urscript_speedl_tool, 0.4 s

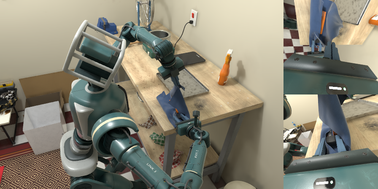R 178 742 773, -33 26 91, 94 0 34, 32. L 163 582 847, 35 93 12, 87 -37 32, 2. Base. Camera 1647, -1 61 79, 100 1 0

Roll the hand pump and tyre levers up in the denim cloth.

speedl(in_tool([0.000, 0.000, 0.000, 0.00, 0.00, 0.00]), a=5) # right
rq_move(183) # right
speedl(in_tool([0.002, -0.110, -0.022, 0.00, 0.00, 0.00]), a=5) # left
rq_move(249) # left
set_base([0.000, 0.000, 0.000])
